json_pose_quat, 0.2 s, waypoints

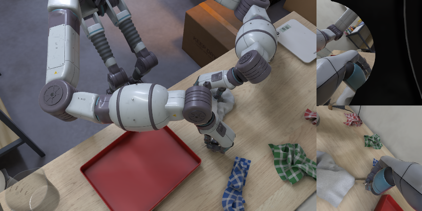R 872 -98 883, -16 -7 -98, 88 44 -18, 0, tips 21 47 153, 29 66 155, 6 58 150. L 711 22 872, 0 0 -100, 65 76 0, 42, tips 21 -26 153, 30 -89 155, 6 -90 154. Base. Camera 1069 -467 1790, -41 29 -87, 58 82 0
{"right": {"position": [0.872, -0.098, 0.883], "rotation": [0.049, -0.523, -0.847, 0.074], "gripper": 0.000, "thumb": [0.021, 0.047, 0.153], "index": [0.029, 0.066, 0.155], "middle": [0.006, 0.058, 0.150]}, "left": {"position": [0.711, 0.022, 0.872], "rotation": [0.002, 0.344, 0.939, 0.002], "gripper": 0.042, "thumb": [0.021, -0.026, 0.153], "index": [0.030, -0.089, 0.155], "middle": [0.006, -0.090, 0.154]}, "base": [0.000, 0.000, 0.000]}

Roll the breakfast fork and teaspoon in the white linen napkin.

{"right": {"rotation": [0.049, -0.522, -0.848, 0.074], "thumb": [0.013, 0.077, 0.139], "index": [0.029, 0.050, 0.148], "middle": [0.007, 0.046, 0.142]}, "left": {"position": [0.711, 0.020, 0.872], "rotation": [0.002, 0.340, 0.941, 0.002], "thumb": [0.022, -0.027, 0.153], "index": [0.030, -0.089, 0.154], "middle": [0.006, -0.089, 0.154]}}
